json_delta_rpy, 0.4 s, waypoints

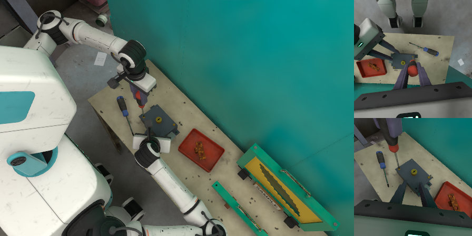R 403 -36 81, 49 38 -79, 61 -79 0, 42. L 423 64 205, 0 0 -100, -12 99 0, 28. Base. Camera 158 -332 1049, 33 26 -91, 69 -72 4

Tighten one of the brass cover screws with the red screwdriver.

{"right": {"position": {"x": 0.0, "y": 0.0, "z": -0.1}, "rotation": {"roll": 0.1, "pitch": 0.0, "yaw": 0.0}}, "left": {"position": {"x": -0.1, "y": -0.3, "z": -0.1}, "rotation": {"roll": -0.3, "pitch": 0.3, "yaw": 50.4}, "grip": 0.00}}
